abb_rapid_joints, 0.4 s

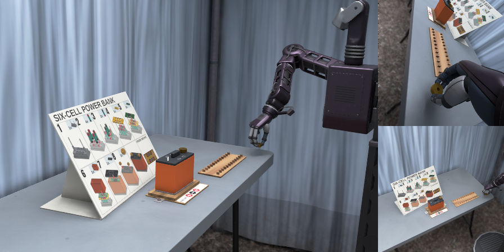R joints 107 21 -126 131 38 -38 76, 355 58 51, 0 1 -100, 46 89 0, 19, tips 13 24 105, 20 56 106, 5 55 106, -8 34 48, -18 34 43. Torso joints 574. Base. Camera -324 1573 505, 54 -81 -23, -83 -56 3
MoveAbsJ [106.6,20.7,-126.2,131.0,37.9,-37.6,76.3], vmax, fine, tool0;
g_MoveTo 18.5;
Set_thumb [13.0,24.3,104.7];
Set_index [20.4,56.1,105.6];
Set_middle [5.2,54.8,106.0];
Set_ring [-8.3,34.5,48.0];
Set_little [-17.8,34.3,43.5];
Set_torso [574.1];
Set_base [0.0,0.0,0.0];

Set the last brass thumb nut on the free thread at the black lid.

MoveAbsJ [125.0,20.1,-126.7,133.4,55.4,-28.9,72.8], vmax, fine, tool0;
g_MoveTo 3.2;
Set_thumb [14.0,39.3,100.1];
Set_index [19.4,48.6,103.6];
Set_middle [5.0,47.8,103.0];
Set_ring [-8.7,35.3,46.8];
Set_little [-17.6,34.7,43.1];
Set_torso [575.2];
Set_base [-0.1,-0.1,0.0];
